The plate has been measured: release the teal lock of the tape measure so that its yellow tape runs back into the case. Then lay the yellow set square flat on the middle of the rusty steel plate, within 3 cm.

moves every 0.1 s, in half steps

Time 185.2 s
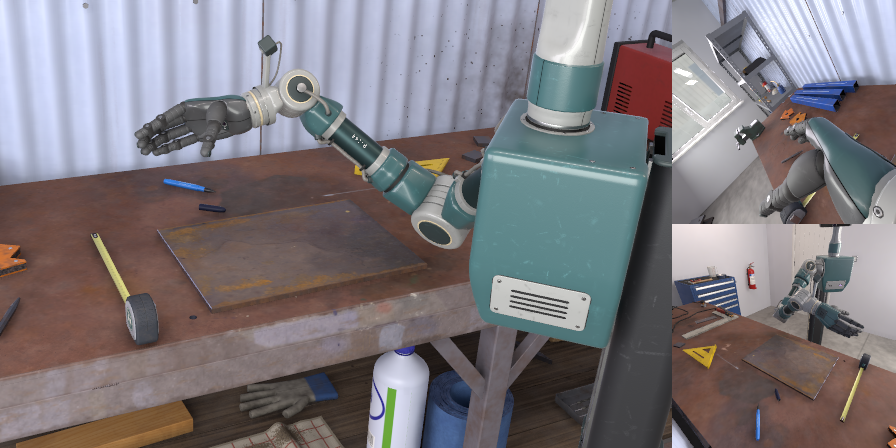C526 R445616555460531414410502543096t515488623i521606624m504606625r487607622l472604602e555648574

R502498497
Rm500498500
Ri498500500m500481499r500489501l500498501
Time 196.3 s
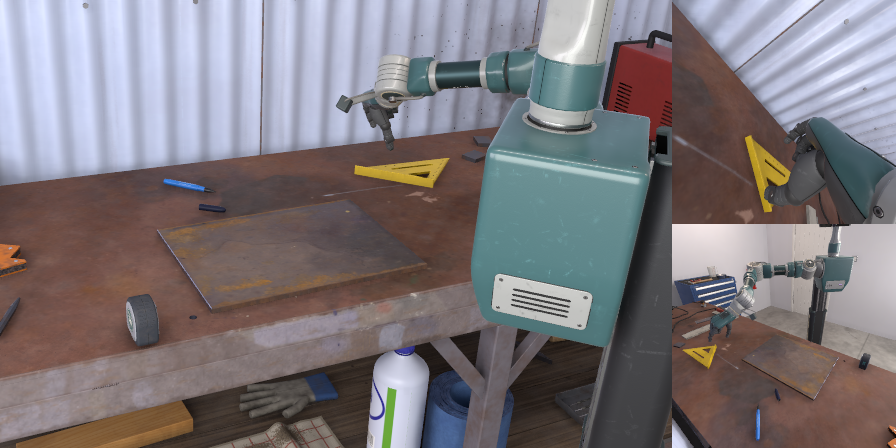C526 R533650675526592531461481590047t515504624i515590625m506543574r491540566l479539560e601591597

R556510590492494470500
R554514587491494472500
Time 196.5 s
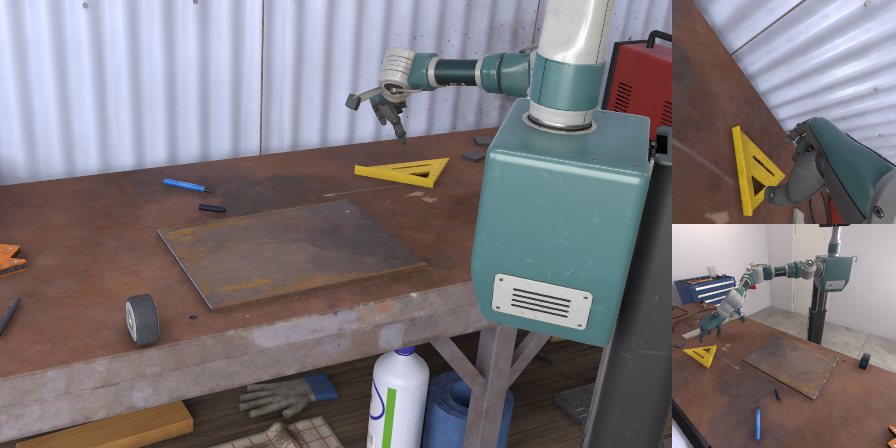C526 R539652685535589528457489590047t515504624i515590625m506543574r491540566l479539560e598593597

R552522581490494473500
R548532569492496477500
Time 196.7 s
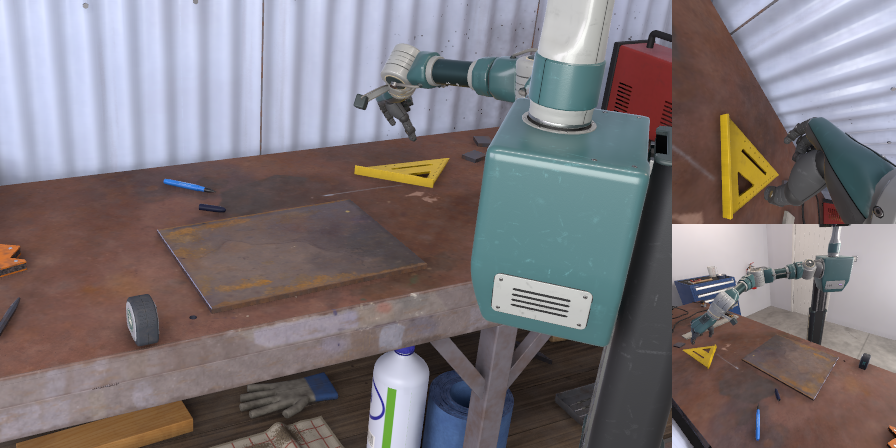C526 R544654693543587525454497589047t515504624i515590625m506543574r491540566l479539560e593598598

R542546555495498481500
R530558531498498487500
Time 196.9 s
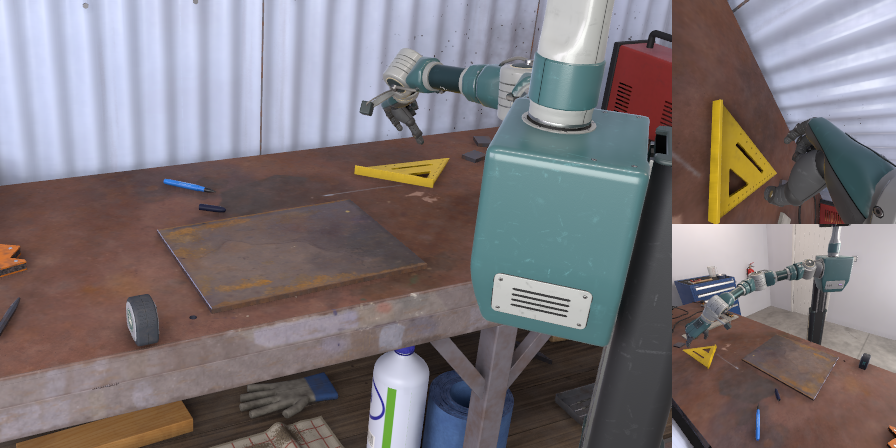C526 R549659699548585523454502589047t515504624i515590625m506543574r491540566l479539560e586602599

R520564514
R512556503
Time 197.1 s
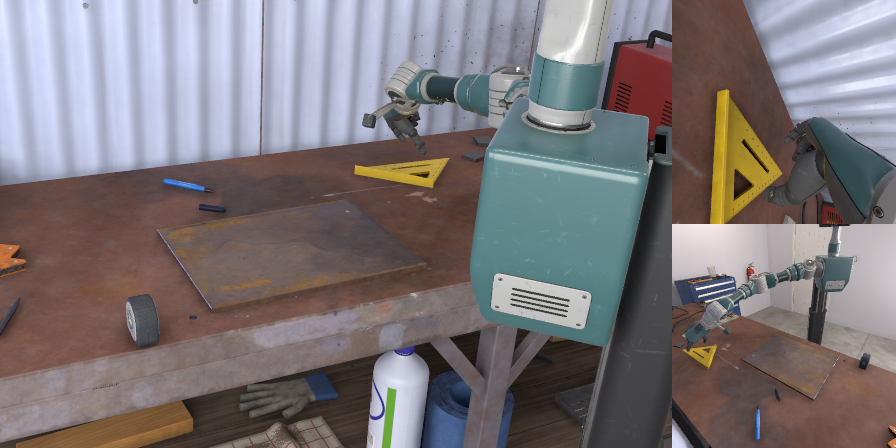C526 R550666700549584524453502588047t515504624i515590625m506543574r491540566l479539560e583605599

R508540498
R505520496
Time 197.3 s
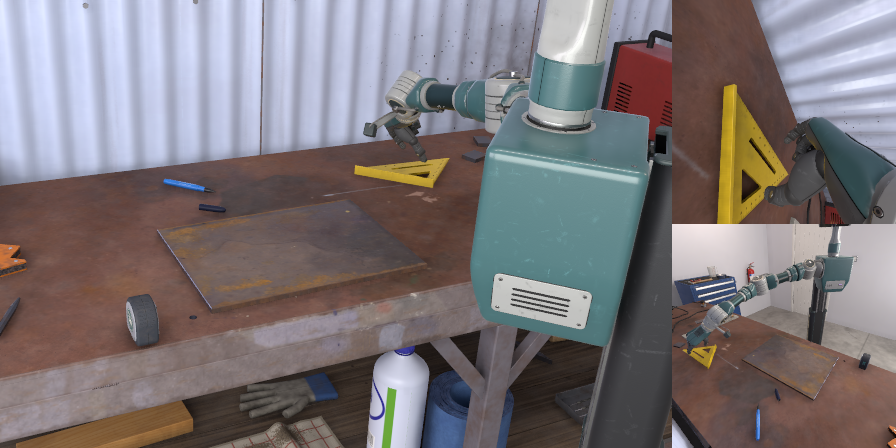C526 R551670701549584524453502588047t515504624i515590625m506543574r491540566l479539560e581607598

R503506495500500500500
hold
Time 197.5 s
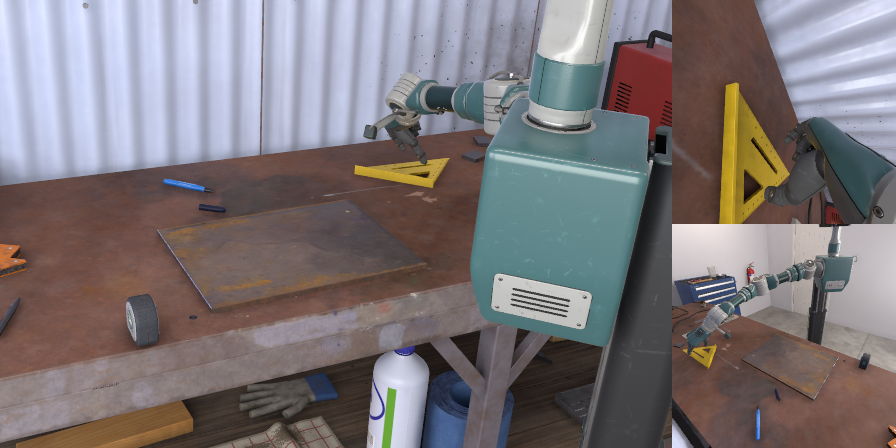C526 R551671701549584524453502588047t515504624i515590625m506543574r491540566l479539560e581608598

hold
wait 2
R500496493
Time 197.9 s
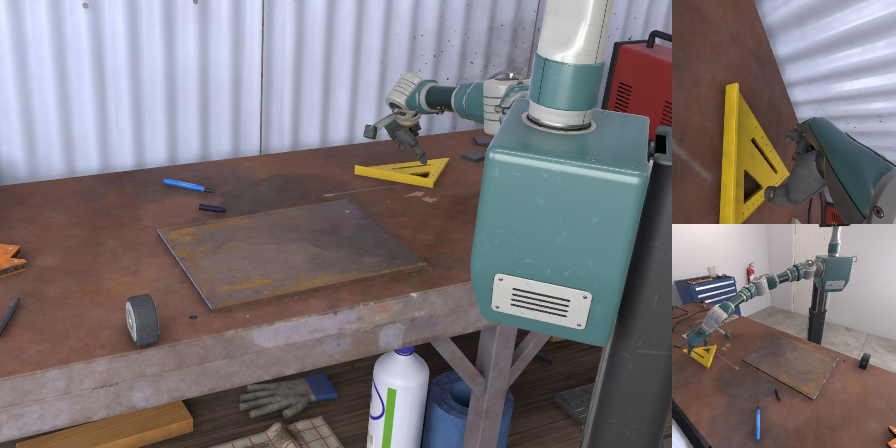C526 R551671701549584524453502588047t515504624i515590625m506543574r491540566l479539560e581608598

hold
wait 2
R503500495
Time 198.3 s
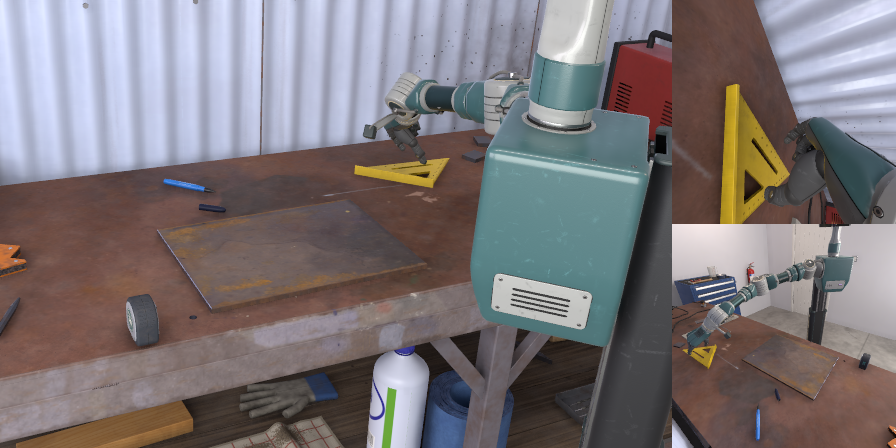C526 R551671701549584524453502588047t515504624i515590625m506543574r491540566l479539560e581607598

R501504494
R501508494
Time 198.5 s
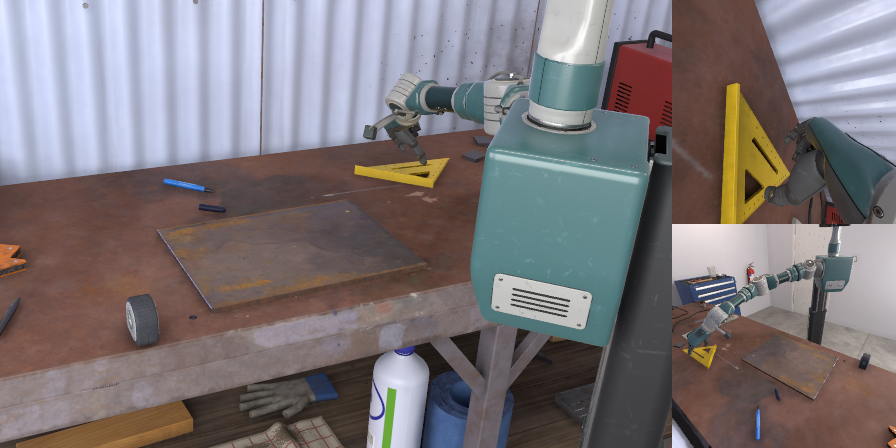C526 R551671701549584524453502588047t515504624i515590625m506543574r491540566l479539560e581608598

R500508496
R500510496
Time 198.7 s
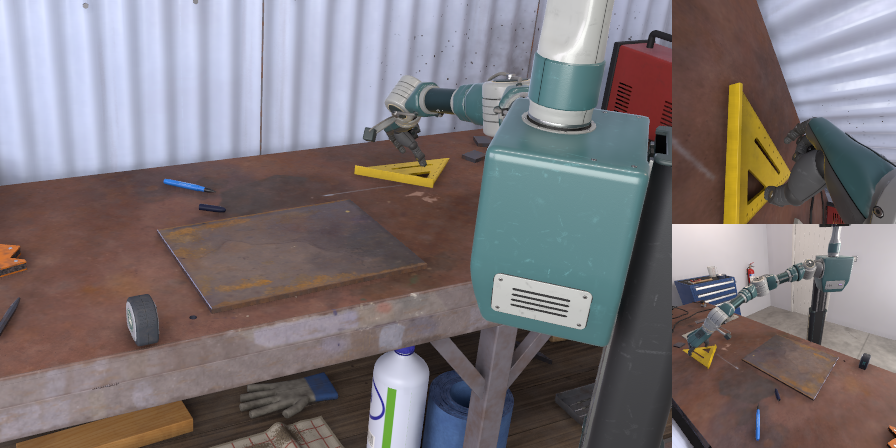C526 R551672701549584524453502588047t515504624i515590625m506543574r491540566l479539560e580608598

R499510495
R499510495
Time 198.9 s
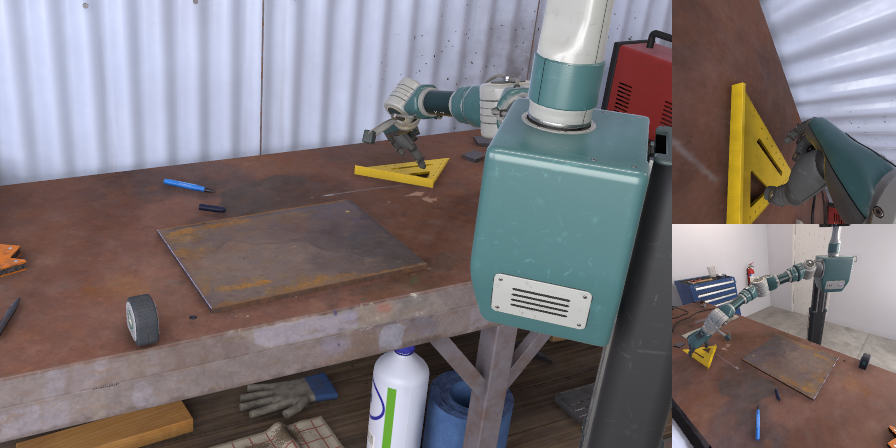C526 R550674701549584524453502588047t515504624i515590625m506543574r491540566l479539560e579609598

R501508494
R503508495
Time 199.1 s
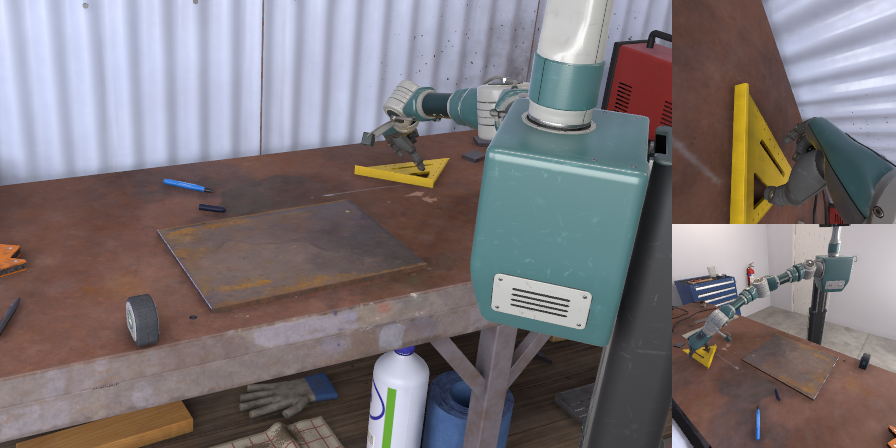C526 R550675701549584524453502588047t515504624i515590625m506543574r491540566l479539560e578610598

R503508495
R501508494
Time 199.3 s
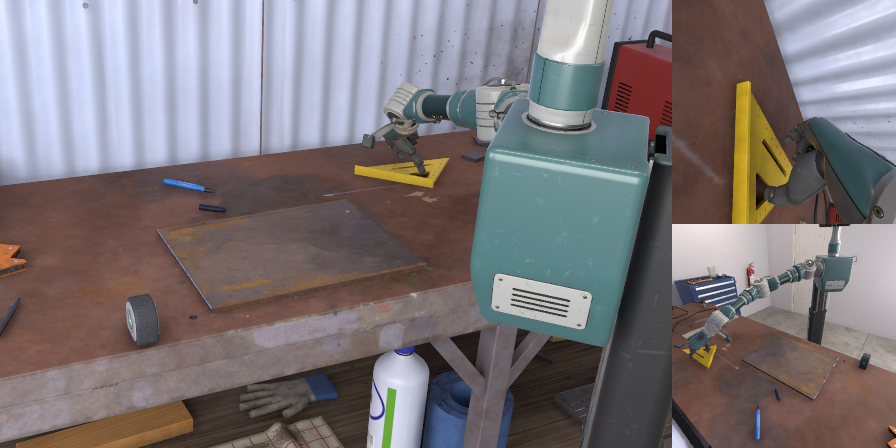C526 R550676701549584524453502588047t515504624i515590625m506543574r491540566l479539560e577610598

R501508494
R501510494
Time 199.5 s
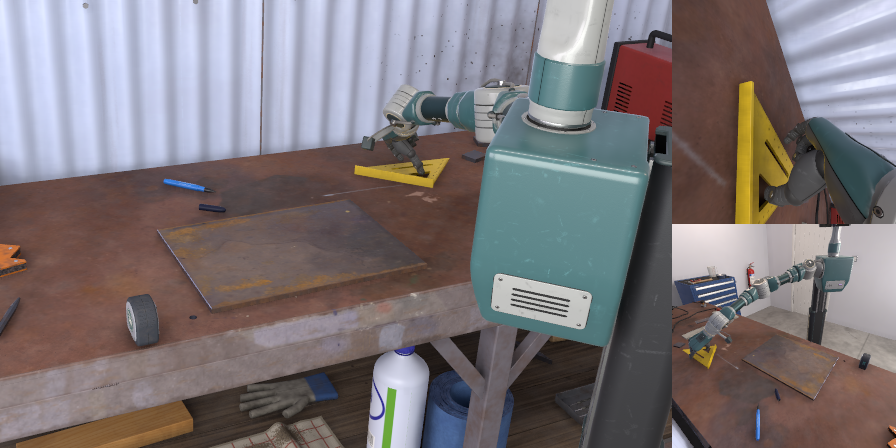C526 R550677701549584524453502588047t515504624i515590625m506543574r491540566l479539560e577611598

R501510494
R501508494
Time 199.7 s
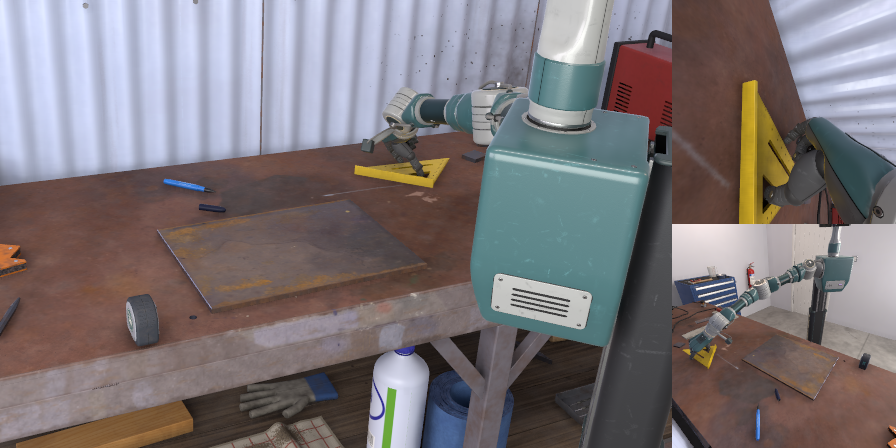C526 R550679701549584524453502588047t515504624i515590625m506543574r491540566l479539560e576612597

R502508492
R502496492
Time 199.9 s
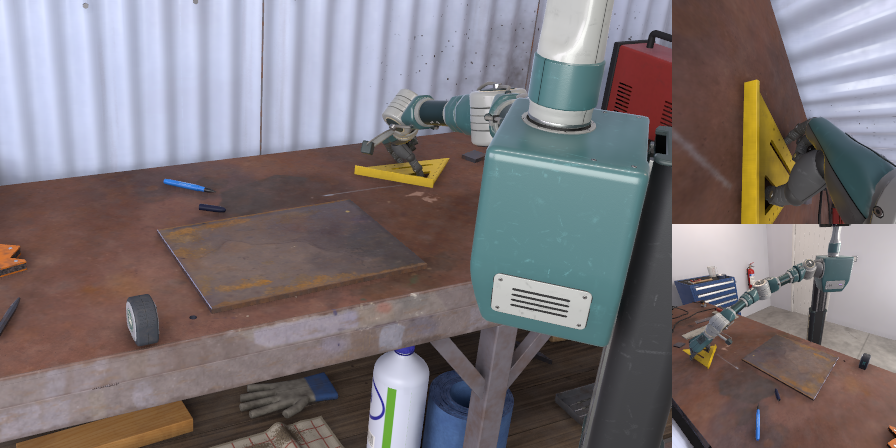C526 R550679701549584524453502588047t515504624i514590625m506543574r491540566l479539560e575612597

hold
hold
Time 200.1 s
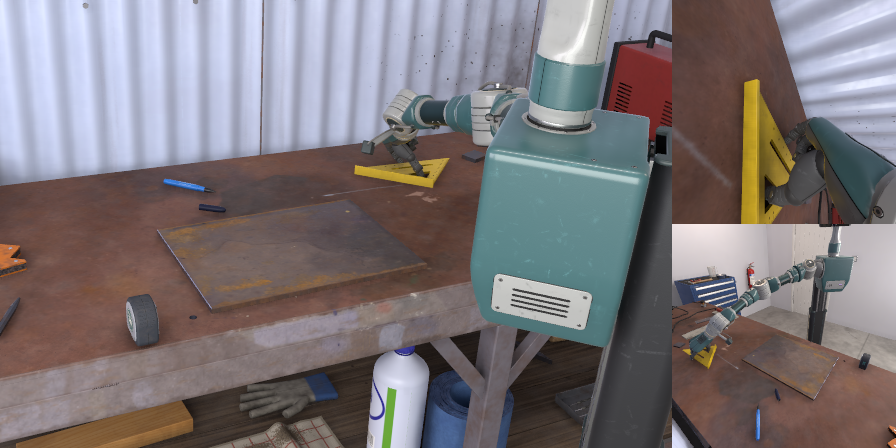C526 R550679701549584524453502588047t515504624i515590625m506543574r491540566l479539560e576612597

hold
hold
hold
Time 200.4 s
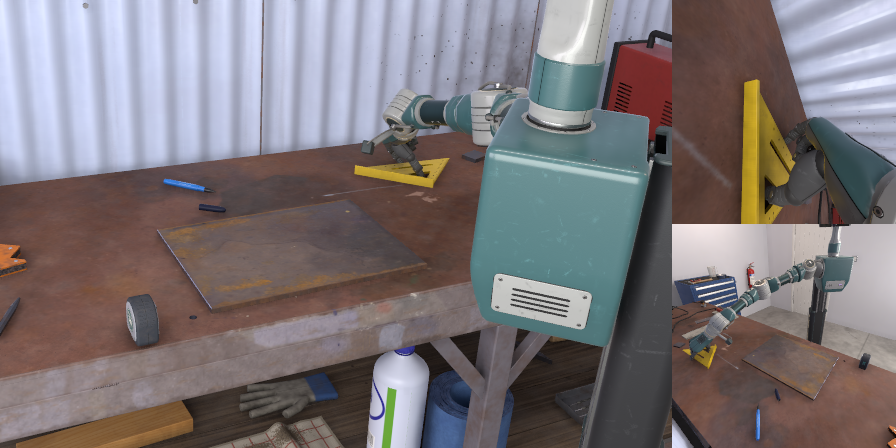C526 R550679701549584524453502588047t515504624i515590625m506543574r491540566l479539560e576612597

R503502495t500501500i500499500
R503506495t500503500i500496500r500500499
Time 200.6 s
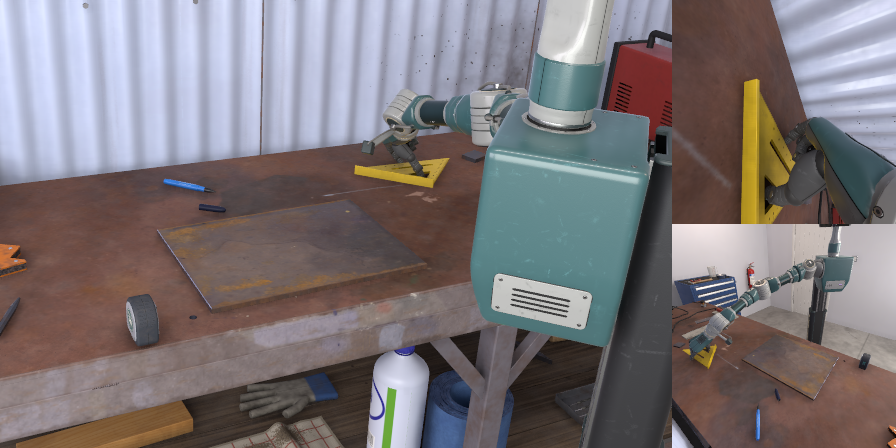C526 R550679701549584524453502588047t515504624i514590625m506543574r491540566l479539560e575612597

Rt501510500i501489500m500500498r499500498l500501498
R502504492t501519499i502481499m500500497r500500497l500500497
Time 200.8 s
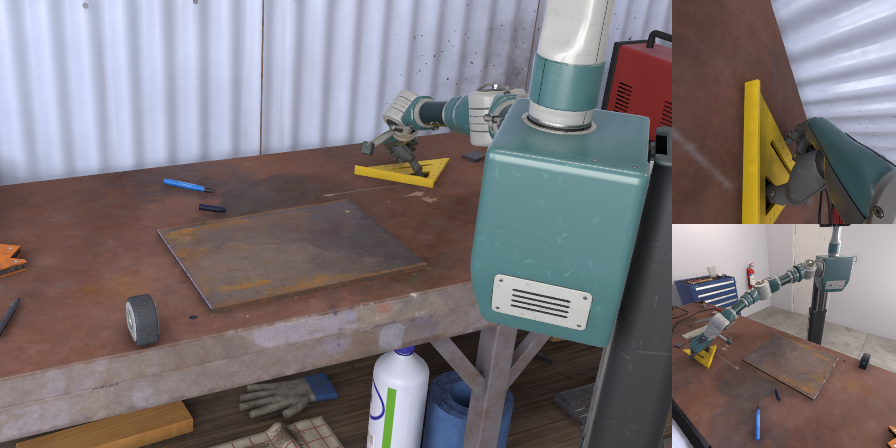C526 R550679701549584524453501588042t514508624i514587625m506543573r490540565l479539558e575613597

Rt502523498i503476498m500500497r500500497l501500497
Ri503478498m500500497r500500497l501500497
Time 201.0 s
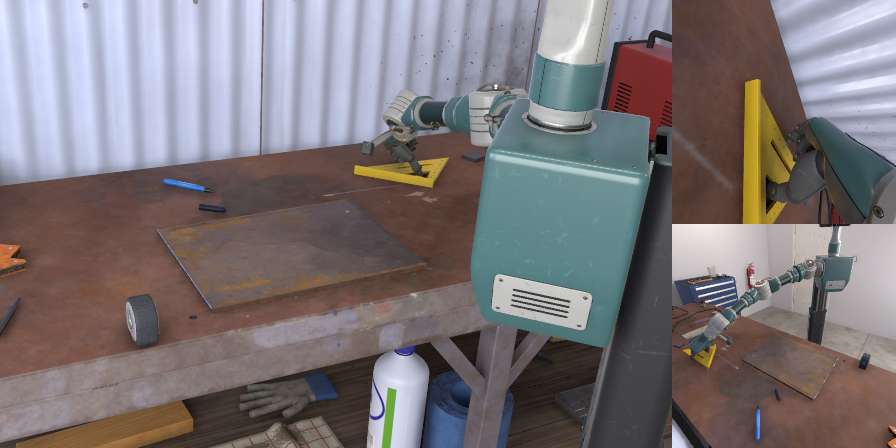C526 R550679701549584525453501588039t513510624i514585625m506543571r490540563l479539557e575612597

R504500493t503522497i503476497m500500497r500500497
R504494493m500500497r500500497l500500498
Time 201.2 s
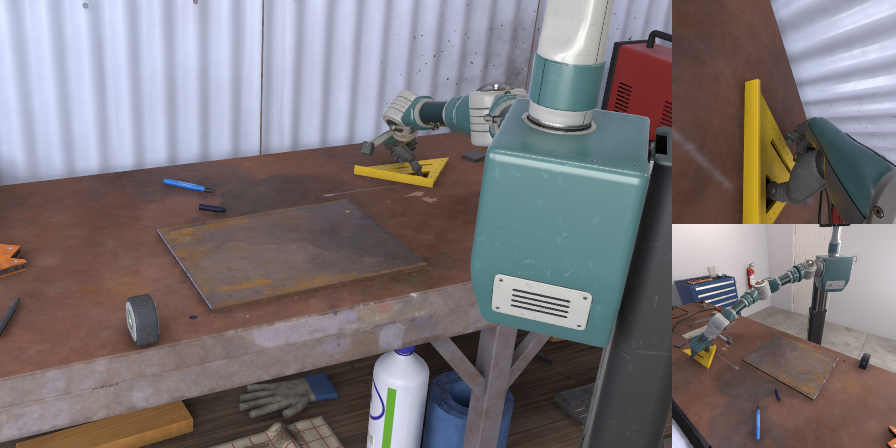C526 R550679701549584524453501588038t514511624i514585625m506543569r490540561l479539555e575612597

R504484493m500500497r500500497l500500498
R502472492i503476497m500500497l500501498
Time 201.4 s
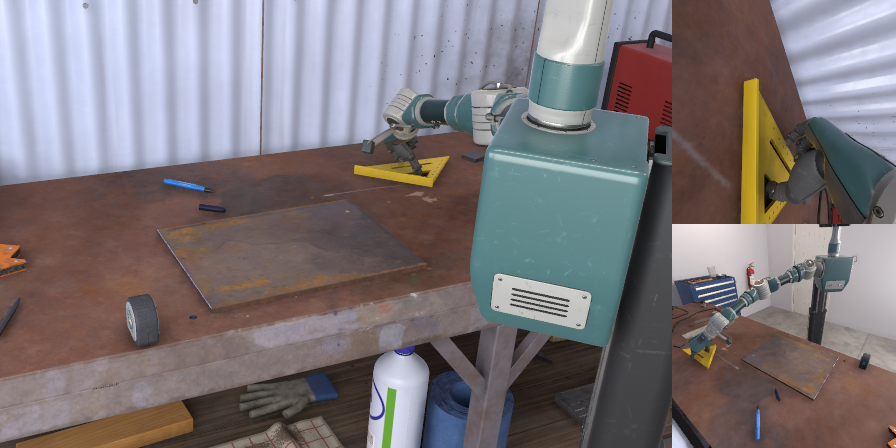C526 R550678701549584524453502588038t515511624i515585625m506543568r491540560l479539554e576612597

R502462492m500500497r500501497l500501498
R502460492
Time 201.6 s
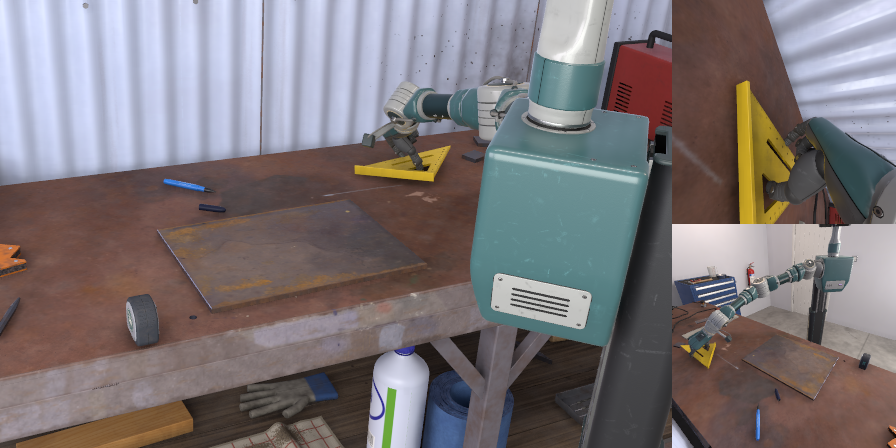C526 R550674701549584524453502588038t515511624i515585625m506543566r491541558l479540553e578610598

R501468494t500522497m500500497l500501498
R500476496m500501498r499501499
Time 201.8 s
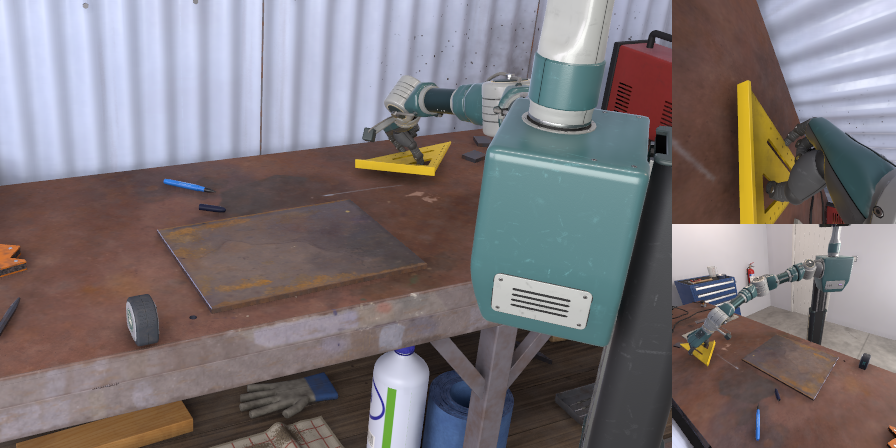C526 R550672701549584524453502588038t515511624i515585625m506544564r491541557l479541552e580608598

R500486496
hold
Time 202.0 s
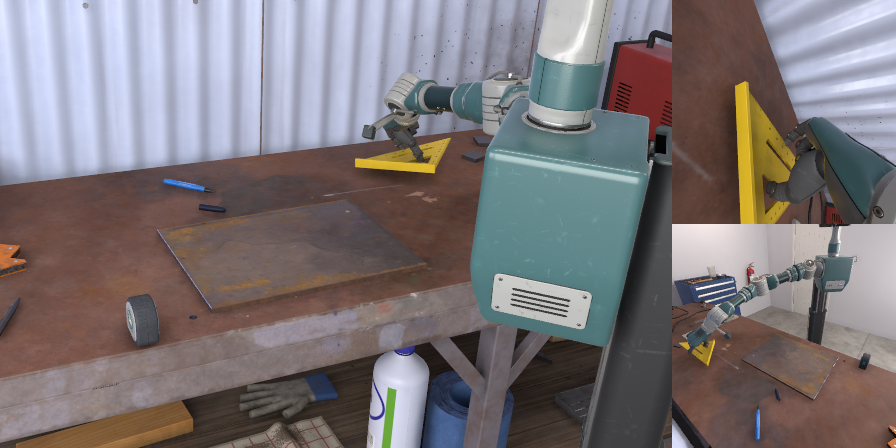C526 R550671701549584524453502588039t515511624i515585625m506544563r490542557l478541551e580608598

Rt501522497m500501499r500501499l500501500
hold
